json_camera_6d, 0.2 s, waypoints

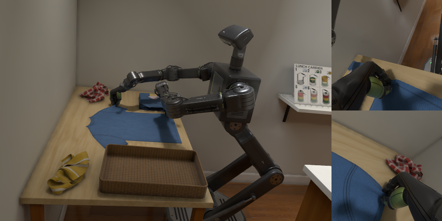R -320 -38 1857, -13 92 38, -91 -26 32, 6, tips 15 35 125, 21 55 126, 4 57 125, -12 55 122, -28 58 109. L 20 27 1818, -13 92 37, -51 26 -82, 4, tips 15 -36 124, 21 -53 125, 4 -56 125, -12 -56 122, -28 -58 109. Base. Camera 722, 13 -92 -38
{"right": {"position": [-0.320, -0.038, 1.857], "rotation": [-0.392, 0.302, -0.869, -0.912, -0.256, 0.322], "gripper": 0.006, "thumb": [0.015, 0.035, 0.125], "index": [0.021, 0.055, 0.126], "middle": [0.004, 0.057, 0.125], "ring": [-0.012, 0.055, 0.122], "little": [-0.028, 0.058, 0.109]}, "left": {"position": [0.020, 0.027, 1.818], "rotation": [0.853, 0.290, -0.433, -0.506, 0.261, -0.822], "gripper": 0.004, "thumb": [0.015, -0.036, 0.124], "index": [0.021, -0.053, 0.125], "middle": [0.004, -0.056, 0.125], "ring": [-0.012, -0.056, 0.122], "little": [-0.028, -0.058, 0.109]}, "base": [0.000, 0.000, 0.000]}

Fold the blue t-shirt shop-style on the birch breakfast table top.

{"right": {"position": [-0.317, -0.035, 1.856], "rotation": [-0.391, 0.304, -0.869, -0.912, -0.254, 0.321], "gripper": 0.000, "thumb": [0.015, 0.040, 0.125], "index": [0.021, 0.048, 0.125], "middle": [0.004, 0.052, 0.125], "ring": [-0.012, 0.049, 0.122], "little": [-0.028, 0.053, 0.109]}, "left": {"position": [0.018, 0.030, 1.816], "rotation": [0.852, 0.291, -0.435, -0.507, 0.259, -0.822], "gripper": 0.000, "thumb": [0.015, -0.040, 0.125], "index": [0.021, -0.049, 0.125], "middle": [0.004, -0.051, 0.125], "ring": [-0.012, -0.051, 0.122], "little": [-0.028, -0.053, 0.109]}, "base": [0.000, 0.000, 0.000]}
